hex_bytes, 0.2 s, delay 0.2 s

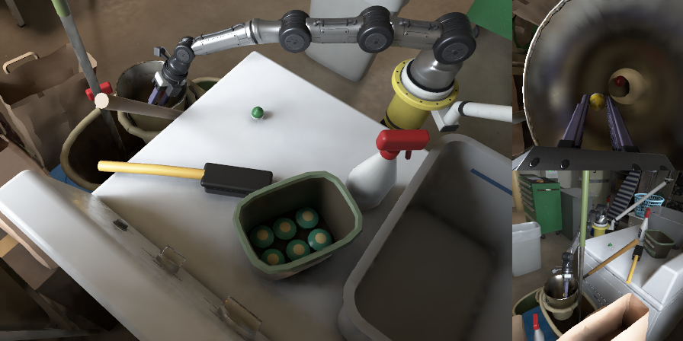R -259 948 771, -48 87 -11, 72 47 51, 28. Camera 1637, 5 86 51, 100 -5 0

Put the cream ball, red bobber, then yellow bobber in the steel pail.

800800800800800800784
